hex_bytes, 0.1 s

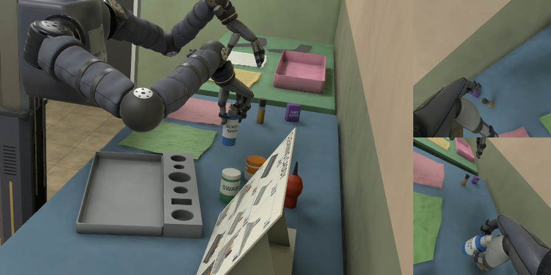R 118 521 1462, 1 100 0, 76 -1 65, 33, tips 15 23 124, 23 71 125, 6 71 125, -10 43 56, -22 42 51. L 158 438 1799, 0 100 0, -99 0 13, 96, tips 15 12 123, 21 -106 124, 4 -106 125, -13 -107 122, -28 -104 102. Base. Camera 669, 3 37 93, 100 -9 0

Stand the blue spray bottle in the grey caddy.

8776FE7D8800801738CE1800800800800800800800800800800800800800800800800800800800800800000800800800800800800800800800800800800800800800800800800
